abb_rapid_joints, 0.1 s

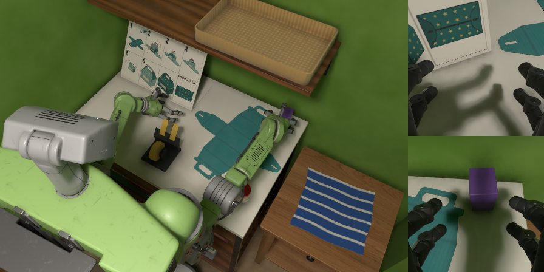R joints 10 14 62 19 25 -55 91, 786 -287 87, 75 0 -66, 0 -100 -1, 79, tips 18 -48 147, 18 47 147, -18 47 147, -18 -47 147. L joints 10 -8 53 61 54 -80 71, 668 173 58, 66 -38 -64, -50 -87 0, 100, tips 18 58 146, 18 -58 147, -18 -58 147, -18 58 147. Torso joints 622. Base. Camera -136 -387 1232, 51 25 -82, 44 -90 -1
T_ROB_R: MoveAbsJ [10.0,14.4,62.3,18.7,25.2,-55.1,91.1], vmax, fine, tool0;
T_ROB_R: g_MoveTo 78.9;
T_ROB_R: Set_thumb [18.4,-47.5,146.6];
T_ROB_R: Set_index [18.4,47.4,146.5];
T_ROB_R: Set_middle [-18.4,47.4,146.5];
T_ROB_R: Set_ring [-18.4,-47.1,146.5];
T_ROB_L: MoveAbsJ [9.7,-8.0,53.3,61.3,54.4,-79.7,71.3], vmax, fine, tool0;
T_ROB_L: g_MoveTo 99.9;
T_ROB_L: Set_thumb [18.4,58.0,146.4];
T_ROB_L: Set_index [18.4,-57.9,146.9];
T_ROB_L: Set_middle [-18.4,-57.9,146.9];
T_ROB_L: Set_ring [-18.4,57.9,146.9];
Set_torso [622.0];
Set_base [0.0,0.0,0.0];

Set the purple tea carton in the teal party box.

T_ROB_R: MoveAbsJ [10.1,18.4,59.0,17.1,23.2,-53.5,92.1], vmax, fine, tool0;
T_ROB_R: g_MoveTo 79.0;
T_ROB_R: Set_thumb [18.4,-48.1,146.5];
T_ROB_R: Set_ring [-18.4,-47.5,146.5];
T_ROB_L: MoveAbsJ [9.7,-8.1,53.4,61.5,54.5,-79.8,71.3], vmax, fine, tool0;
T_ROB_L: Set_thumb [18.4,57.6,147.2];
T_ROB_L: Set_index [18.4,-58.2,146.8];
T_ROB_L: Set_middle [-18.4,-58.2,146.8];
T_ROB_L: Set_ring [-18.4,58.3,146.8];
Set_base [0.2,0.0,0.0];
